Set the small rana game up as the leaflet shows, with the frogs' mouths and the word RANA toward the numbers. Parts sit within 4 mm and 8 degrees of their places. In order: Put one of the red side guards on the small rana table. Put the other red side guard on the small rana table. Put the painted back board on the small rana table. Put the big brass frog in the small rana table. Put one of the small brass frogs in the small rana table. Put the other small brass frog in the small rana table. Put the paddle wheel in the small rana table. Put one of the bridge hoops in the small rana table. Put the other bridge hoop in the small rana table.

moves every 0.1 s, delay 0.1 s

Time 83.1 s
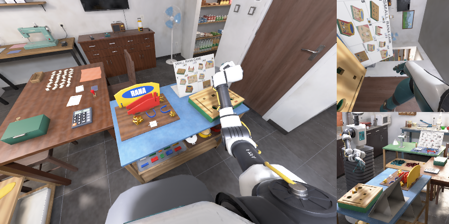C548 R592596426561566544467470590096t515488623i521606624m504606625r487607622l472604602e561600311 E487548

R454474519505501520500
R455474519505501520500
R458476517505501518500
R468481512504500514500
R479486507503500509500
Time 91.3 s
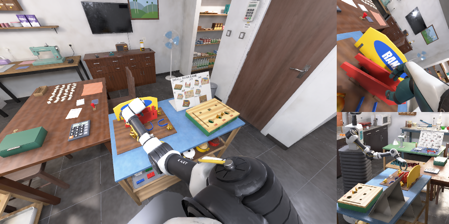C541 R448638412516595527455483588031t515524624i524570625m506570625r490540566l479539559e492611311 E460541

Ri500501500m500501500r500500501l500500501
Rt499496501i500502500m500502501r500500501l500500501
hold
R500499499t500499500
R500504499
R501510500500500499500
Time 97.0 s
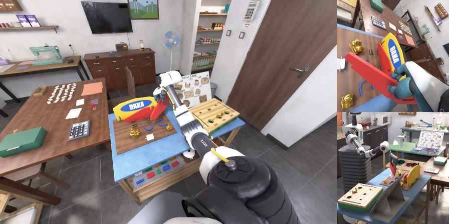C541 R488615415513599512406508533004t515536624i524555625m506555625r490542556l478542551e528597335 E460541

R519489494497491500500
R509493496
R503496498500498500500m500490495r500501499
hold
hold
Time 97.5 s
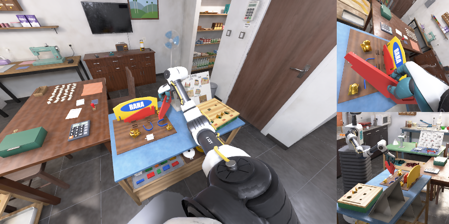C541 R493612413512599511403509524004t515536624i524555625m507555625r490543556l478542551e533595336 E460541

hold
E508502
E532510
E563520
E588528
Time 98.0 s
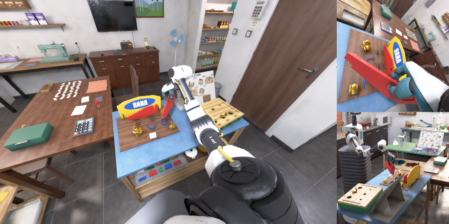C543 R512612413513599509407509534004t515536624i524555625m507555625r490543555l478542551e543594332 E466543

E592529
E574523
hold
hold
hold
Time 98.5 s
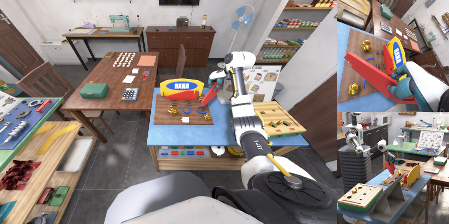C549 R572610399515599504424509564004t515536624i524555625m507555625r490543555l478542551e574593312 E486549

hold
hold
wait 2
B500499500
B500496500
B499492500
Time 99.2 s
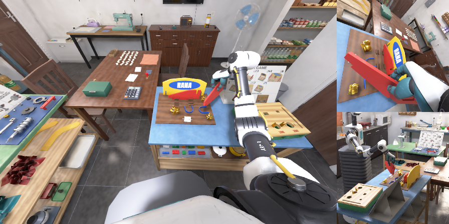C549 R574610398516599504425509565004t515536624i524555625m507555625r490543555l478542551e575592312 E486549

B498487500
B497483501
B497478501
B496474500
B496470500
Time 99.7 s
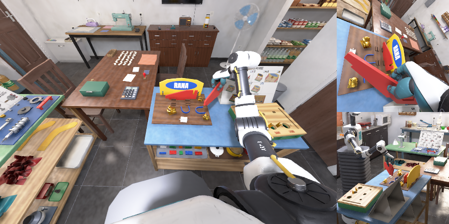C549 R574610398516599504425509565004t515536624i524555625m507555625r490543555l478542551e576592312 E486549

B496467501
B495463501
B494460500
B494457500
B494454501
